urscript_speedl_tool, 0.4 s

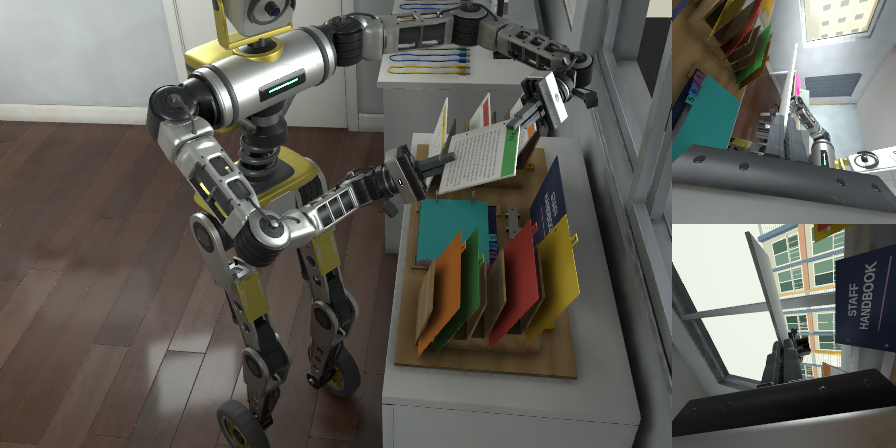R 188 805 1211, 91 -40 -12, 39 91 -10, 3. L 316 753 1241, -72 24 -65, -39 -91 10, 3. Base. Camera 1894, -3 62 78, 100 5 0

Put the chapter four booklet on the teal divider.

speedl(in_tool([0.000, 0.002, -0.001, 0.00, 0.00, 0.00]), a=5) # right
rq_move(255) # right
speedl(in_tool([-0.001, 0.000, -0.001, 0.00, 0.00, 0.00]), a=5) # left
rq_move(215) # left
set_base([0.000, 0.000, 0.000])
